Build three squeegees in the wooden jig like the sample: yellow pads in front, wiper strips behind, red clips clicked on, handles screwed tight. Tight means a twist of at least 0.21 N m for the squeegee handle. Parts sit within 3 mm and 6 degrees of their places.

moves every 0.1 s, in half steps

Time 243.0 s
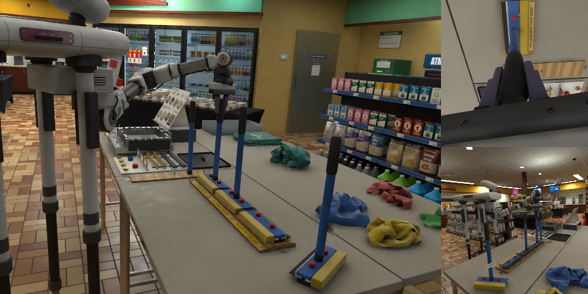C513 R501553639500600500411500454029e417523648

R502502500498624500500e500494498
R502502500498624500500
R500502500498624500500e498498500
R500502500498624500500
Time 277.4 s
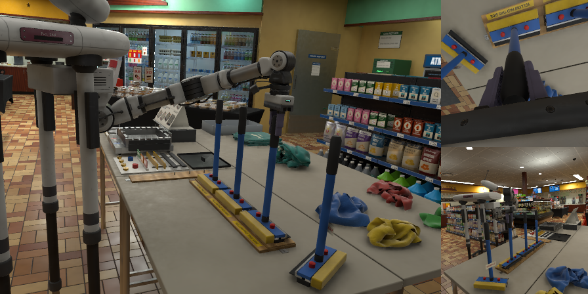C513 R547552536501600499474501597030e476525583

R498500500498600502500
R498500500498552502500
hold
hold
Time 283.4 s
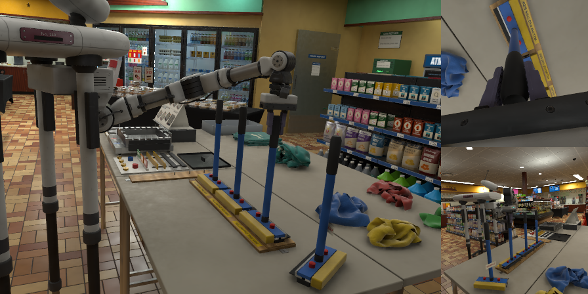C513 R547552536500600499401500488029e475523582

R500502498496626499500
R500502498496626499500
R500500500496624499500
R500500500496624499500
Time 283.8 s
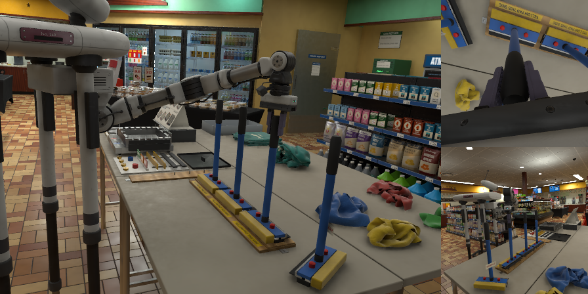C513 R547552536500600499427501569029e475524582

R500502498498624500500
R498502498498624500500
R498502498498626500500
R500500500498600500500
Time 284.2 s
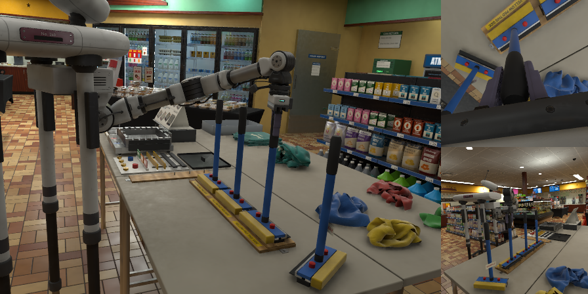C513 R547552536501600499506501600029e476525583

R500500500498552502500
hold
hold
hold
R500500500500500502511
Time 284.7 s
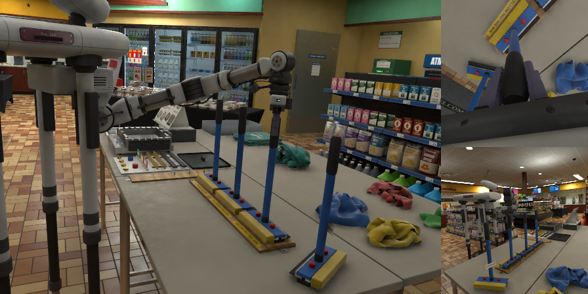C513 R547552536500600499518501598029e476525583

hold
hold
hold
hold
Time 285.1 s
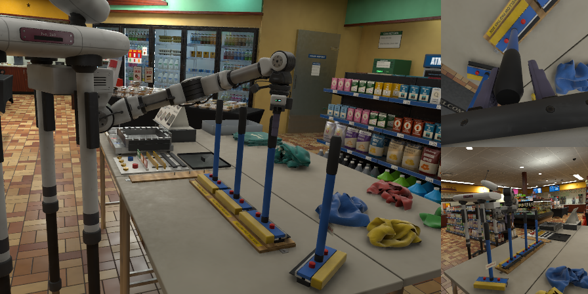C513 R547552536500600498518501598040e476525582

hold
R500500500500490500500
R500500500500446500500
R500498500500404500500
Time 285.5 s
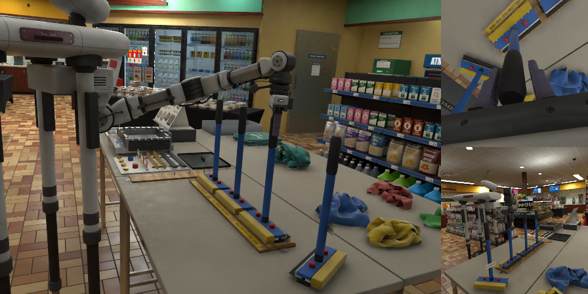C513 R547552536500600498495502600040e476525582

R500498500502380500500
R500500500502376500500
R500500500500376502500
R500500500500376502500
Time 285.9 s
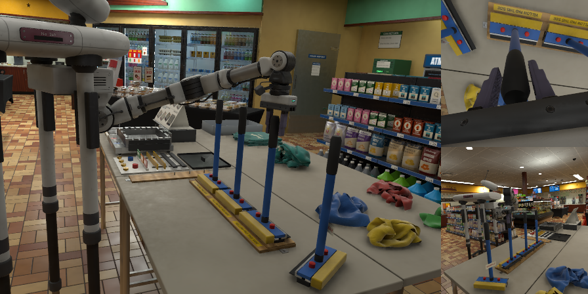C513 R547552536500600498421501561040e475524583

R500500502502374502500
R500500500502376500500
R500498500502376500500
R500500500502376500500
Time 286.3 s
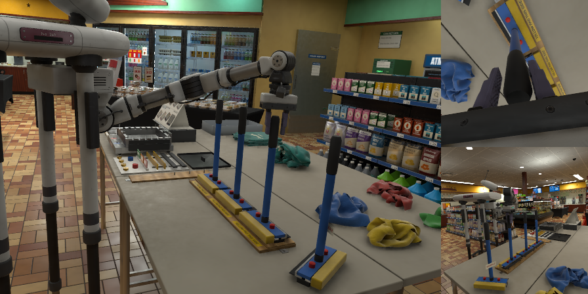C513 R547552536500600499402500478040e475523583

R500500500500376500500
R500500500500376500500
R500500502502374502500
R500500500502374502500
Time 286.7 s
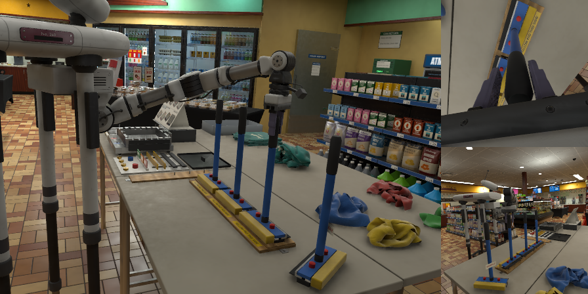C513 R547552536500600498455498411040e474521583

R500500498502376500500
R500500500502376500500
R500500500500376500500
R500500502500376500500
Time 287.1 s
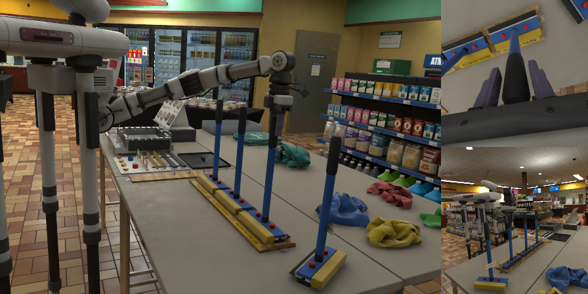C513 R547552536500600498539498408040e474519582

R500500500502376502500
R500500500502376502500e501498496
R500500498502376502500
R500500500502376500500
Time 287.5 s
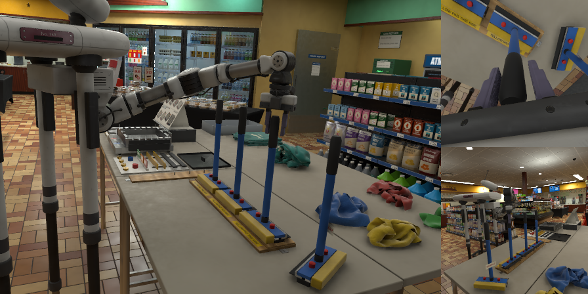C513 R547552536500600498596500471040e473518582

R500500500502376500500
R500500502502386500493
R500500500500428500500
R500500500500472500500
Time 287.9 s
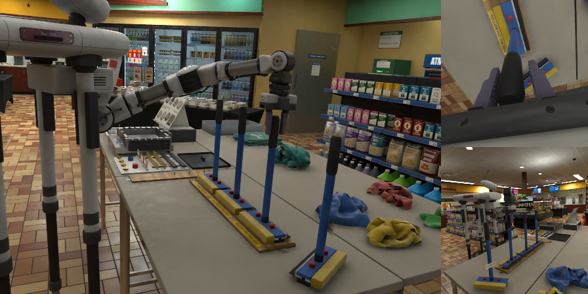C513 R547552536500600498594500534040e472516582

R500500500
hold
R500500500500500500493
hold
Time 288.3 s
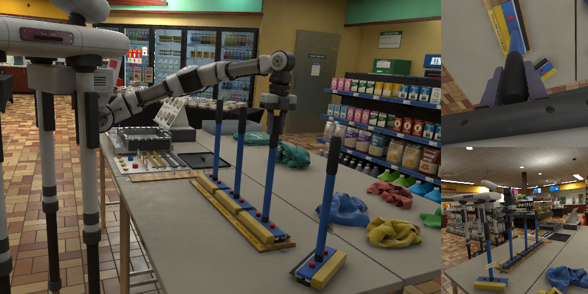C513 R547552536500600498594500534029e472516582

R500500500500500500493
hold
hold
R500500500500512500500
R500500500498554500500
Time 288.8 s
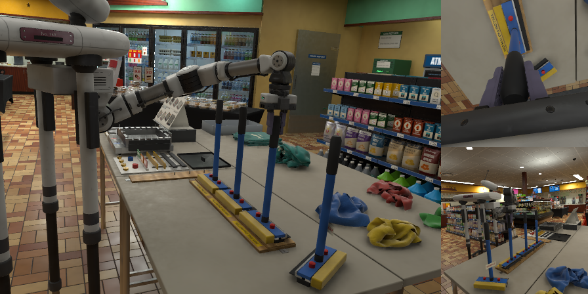C513 R547552536500600498595500532029e472516582

R500500500498596500500
R500500500498620500500
R500500500498624500500
R500500500498624500500
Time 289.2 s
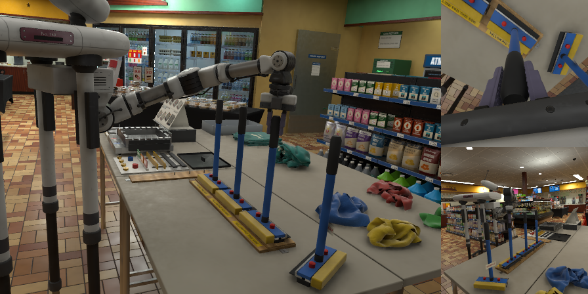C513 R547552536500600498591499458029e473518582

R500500500498624500500
R500500500498624500500
R500500500498624500500
R500500500498624500500
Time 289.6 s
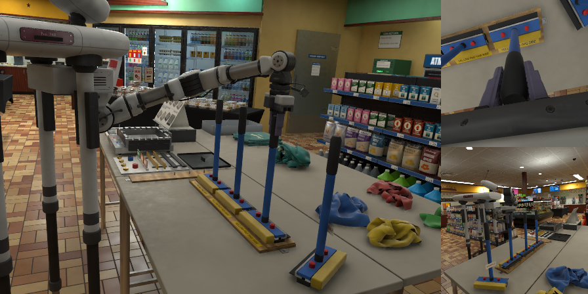C513 R547552536500600499527499404029e474520582

R498500500498626500500
R498500500498626500500
R500500500496624499500
R500500500498624500500
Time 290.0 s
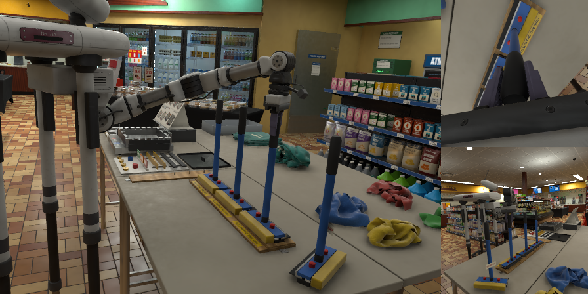C513 R547552536500600499443499418029e475522583

R500500498498624500500
R500500500498624500500
R500500500496624499500
R500500500496626499500
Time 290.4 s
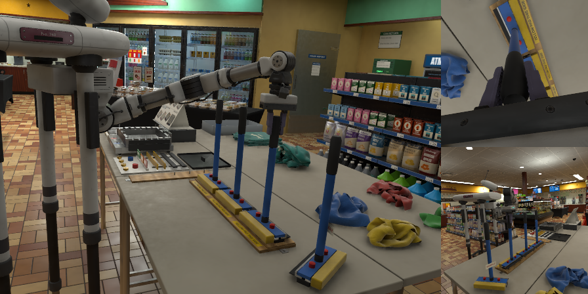C513 R547552536500600499400500490029e475523583

R500500498498626500500
R500500498498624500500
R500500500498624500500
R500500500498624500500
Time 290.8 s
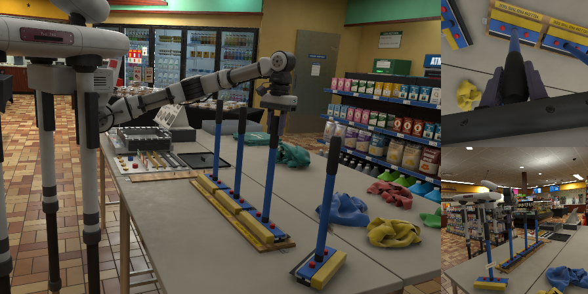C513 R547552536500600499429501570029e476524583

R498500500498624500500
R498500500498624500500
R500500500498614500500
R500500500498572502500
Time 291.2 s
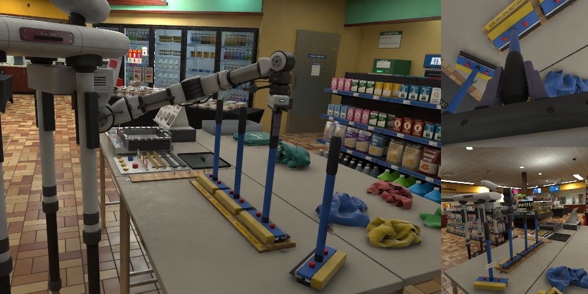C513 R547552536501600499506501600029e476525583

hold
hold
hold
R500500500500500502511
hold
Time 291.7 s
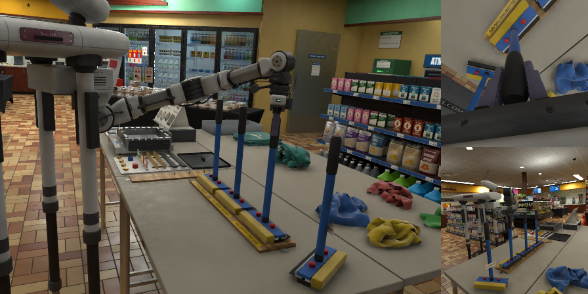C513 R547552536500600499518501598029e476526583

hold
hold
hold
hold
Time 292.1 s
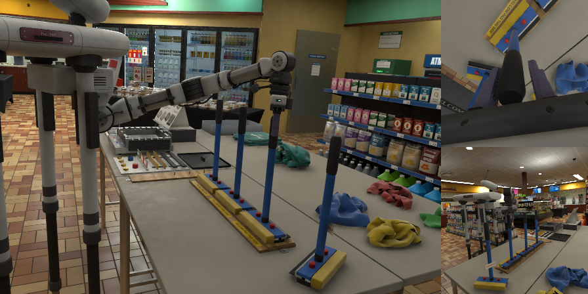C513 R547552536500600498518502598040e476526582

R500500500500490500500
R500500500500448500500
R500498500500404500500
R500498500502380500500
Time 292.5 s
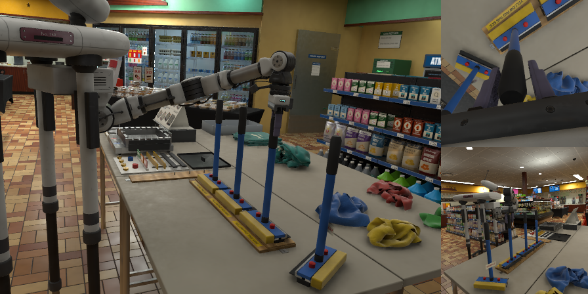C513 R547552536500600498484502599040e476525583

R500498500502376500500
R500500500502376502500
R500500500500376502500
R500500500500376500500
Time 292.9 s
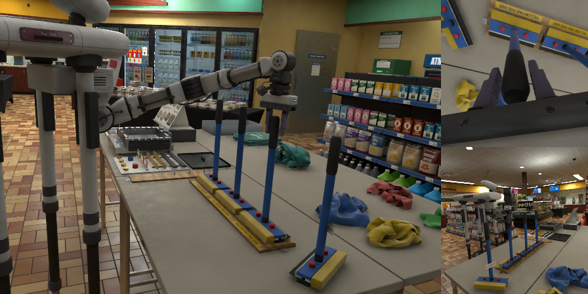C513 R547552536500600498414501552040e475524582

R500500500502376500500
R500500500502376502500
R500500500502374502500
R500500500500376500500
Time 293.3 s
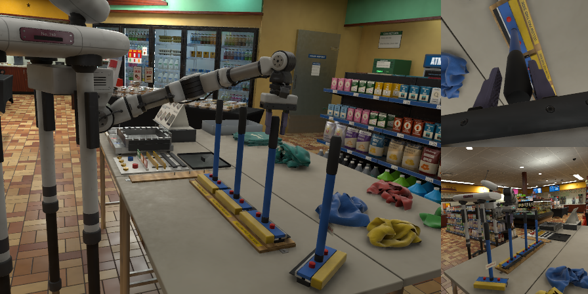C513 R547552536499600498405499467040e475522582

R500500500500376500500
R500500502502376500500
R500500500502376502500
R500498498502376500500
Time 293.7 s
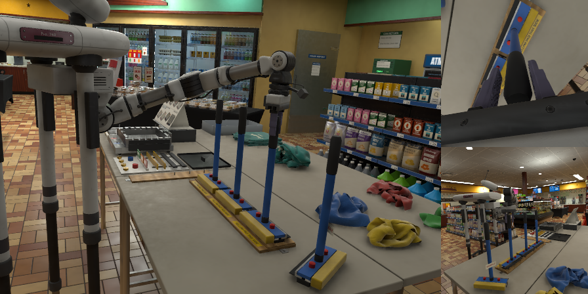C513 R547552536500600498464498407040e474521583

R500500500502376500500
R500500500502376500500e498500502
R500500502500374502500
R500500500500374502500
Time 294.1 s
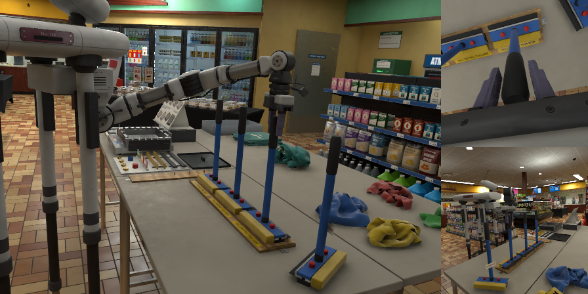C513 R547552536500600498548498413040e474520583

R500500500502376502500
R500500500502376500500
R500500500502376500500
R500500502502376502500
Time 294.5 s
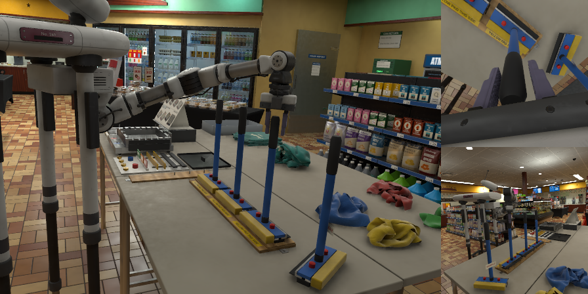C513 R547552536500600498598499481040e473518583

R500500500502388502493
R500500500500428500500
R500500500500472500500
hold
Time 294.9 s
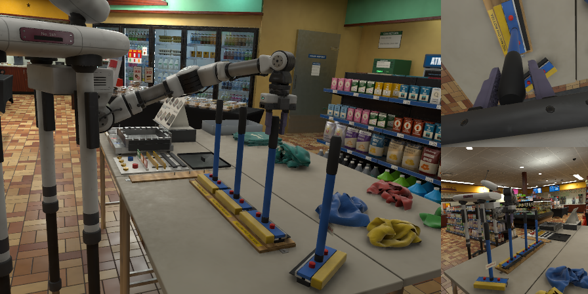C513 R547552536500600498594501534040e472516582

R500500500
R500500498500500500493
hold
R500500500500500500493
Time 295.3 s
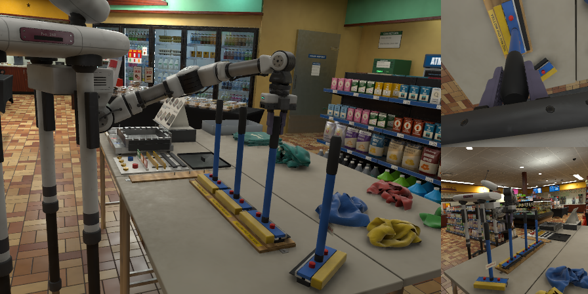C513 R547552536500600498594501534030e472517582

hold
R500500500500500500493
R500500500500512500500
R500500500500554500500
